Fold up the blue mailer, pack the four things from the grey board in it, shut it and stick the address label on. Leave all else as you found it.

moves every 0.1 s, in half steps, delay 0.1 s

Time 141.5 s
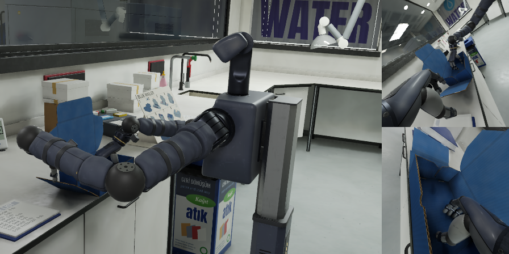C514 R425654654500600500411500454051t514514625i521579626m504580625r487580621l472582610e510616713 L404618568501593537495537407054t515499626i517407627m505452599r490461584l480464568e466596491

Rt504503500i500501500 Li503491498m500449516r499440526l491438528
Lm500476501r500467505l495447504
Lm500491500r500485498l499475494
Lm500497500l500490495
Ll500496498
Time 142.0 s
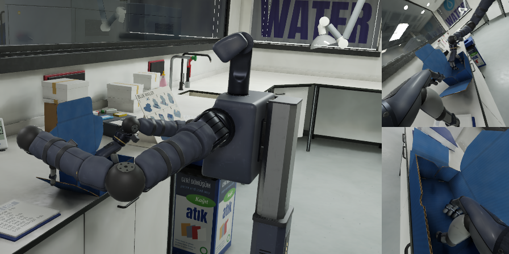C514 R425654655500600500411500454051t514514624i521580625m504580625r487580621l472582610e510616713 L404618568501593537495537407096t515512623i521395624m504395625r488396622l472399604e466596491

L490508503t500486502i500508501m500511500r500508499l500503502
Rm499499500 L482518502t500482502i500512501m500512500r500511500l501508504
L475526502t500484501i500513500m500512500r500511500l501508504
L473528500t500489500i500511500m500512500r500512500l501508504
Rt504503500i500500499 L473528500t500495500i500512500m500512500r500512500l500508503
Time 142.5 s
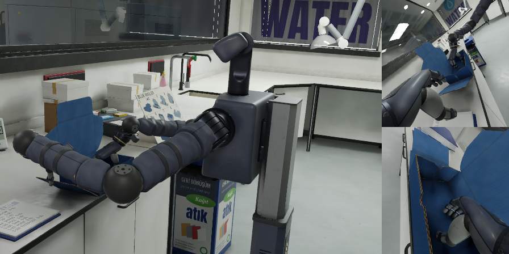C514 R425654655500600500411500454050t515514624i521580625m504579625r487580621l472582610e510616713 L401622568502593537495538407071t515494625i521409625m504407625r488406622l472404607e464598493

L473526502t500494500i500505500m500506500r500510500l500509502
L473526502i500504500m500505500r500505500l500507501
Rt505503501i500500501m500500501 L473526502t501496500m500501500r500503500l500505500
L473526500t501486498i500508499m500504499r500501500
Rm501500501 L473528500t500497500i500502500m500502500
